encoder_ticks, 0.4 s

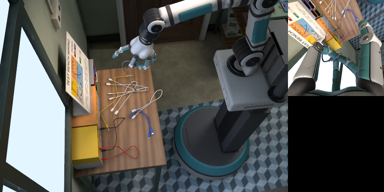R joints -5 3 101 0 58 -84, 593 51 1369, 31 3 -95, 1 100 3, 7, tips 0 -11 132, 89 -29 145, 7 10 132, -7 10 132, -89 -29 145. Torso joints 849. Base. Camera 628 781 2360, -5 -49 -87, -99 11 0
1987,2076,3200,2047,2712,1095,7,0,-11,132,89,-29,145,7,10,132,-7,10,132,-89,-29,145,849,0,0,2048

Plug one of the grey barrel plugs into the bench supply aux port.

1989,2075,3201,2048,2711,1092,0,0,1,122,89,-29,145,0,0,123,0,0,123,-89,-29,145,849,0,0,2048
